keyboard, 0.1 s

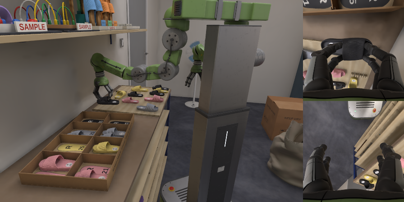R 345 412 1459, 0 100 0, -92 0 -38, 126, tips 18 -74 147, 18 74 147, -18 74 147, -18 -74 147. L -314 457 1250, 10 99 -1, -98 10 14, 50, tips 19 33 146, 18 -33 146, -18 -32 146, -18 33 147. Base. Camera 575, 0 36 93, 100 -1 0

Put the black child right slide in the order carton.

L> a11 s22 q1 x15
